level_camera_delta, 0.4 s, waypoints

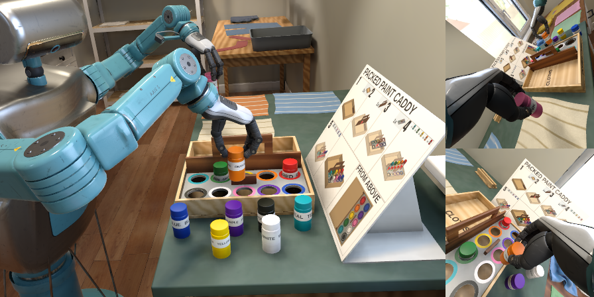R 2 361 754, -1 99 12, 99 0 12, 29, tips 15 24 124, 21 67 125, 4 68 126. L -62 306 1177, 18 98 -11, -67 20 71, 30, tips 14 -23 124, 21 -67 126, 4 -68 125. Base. Camera 518, -3 42 90, 100 7 0

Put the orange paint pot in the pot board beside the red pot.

R567506577500517498485t500516496i499491498m500493498 L500500500500500500485t501484496i500511497m500504499
